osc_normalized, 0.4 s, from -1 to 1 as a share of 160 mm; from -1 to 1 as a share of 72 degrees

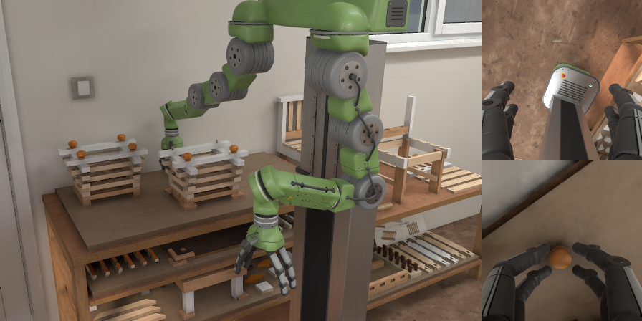R 120 -766 51, 0 1 -100, -87 50 1, 30, tips 18 -23 147, 18 23 147, -18 23 147, -18 -23 147. L 264 189 89, 0 0 -100, 34 -94 0, 126, tips 18 74 147, 18 -74 147, -18 -74 147, -18 74 147. Base. Camera 850 1082 770, -47 -82 -33, -87 50 1

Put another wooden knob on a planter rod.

[0.000, 0.000, -0.023, 0.000, 0.000, 0.000, 0.51, 0.000, 0.000, 0.000, 0.000, 0.000, 0.000, 0.000, 0.000, 0.000, 0.000, 0.000, 0.000, 0.000, 0.002, 0.000, 0.000, 0.000, 0.000, -1.00, 0.000, 0.000, 0.000, 0.000, 0.000, 0.000, 0.000, 0.000, 0.000, 0.000, 0.000, 0.000, 0.000, 0.000, 0.000]
